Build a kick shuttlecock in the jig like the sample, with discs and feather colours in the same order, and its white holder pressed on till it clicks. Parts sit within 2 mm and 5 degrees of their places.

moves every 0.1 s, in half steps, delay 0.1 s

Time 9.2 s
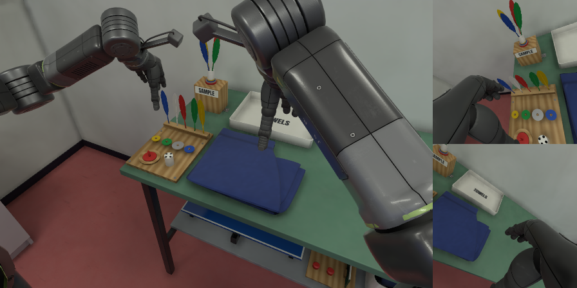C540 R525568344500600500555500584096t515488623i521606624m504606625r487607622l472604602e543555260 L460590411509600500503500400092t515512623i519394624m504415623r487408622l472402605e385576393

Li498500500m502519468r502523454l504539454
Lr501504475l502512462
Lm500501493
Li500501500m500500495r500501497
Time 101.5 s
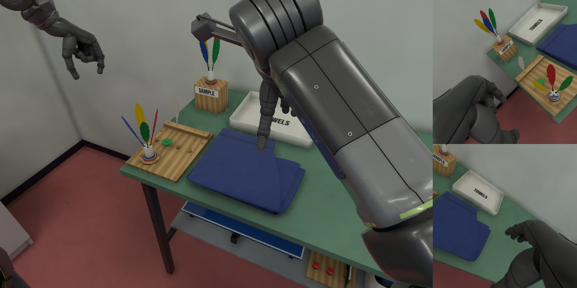C540 R525567344500600500555500584096t515488623i521606624m504606625r487607622l472604602e543555261 L413577420500599483435487425032t515486625i515421626m506456574r490460566l479461559e324538384

hold
hold
hold
hold
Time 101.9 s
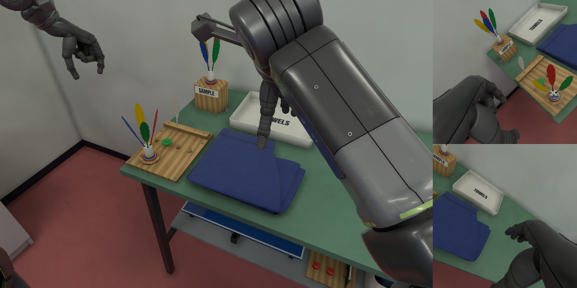C540 R525567344500600500555500584096t515488623i521606624m504606625r487607622l472604602e543555261 L413577420500599483435487425032t515486625i515421626m506456574r490460566l479461559e324538384

done
